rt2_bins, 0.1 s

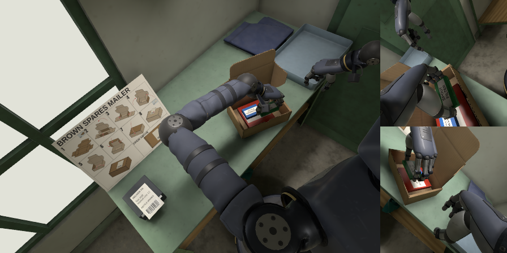R 433 -292 951, 0 3 -100, 86 51 1, 29, tips 14 17 124, 16 77 126, 6 43 74, -10 40 66, -22 39 59. L 458 -97 909, 0 -1 -100, 9 100 -1, 75, tips 16 -2 125, 21 -92 126, 4 -93 125, -12 -93 121, -27 -90 109. Camera 69 321 1712, 51 -11 -86, -43 -89 -14

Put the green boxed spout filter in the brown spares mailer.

0 128 128 128 128 128 128 179 128 128 128 128 128 128 128 128 128 128 128 128 128 128 128 128 128 124 128 128 128 94 128 128 128 128 128 128 128 128 128 128 128 128 128 128 128
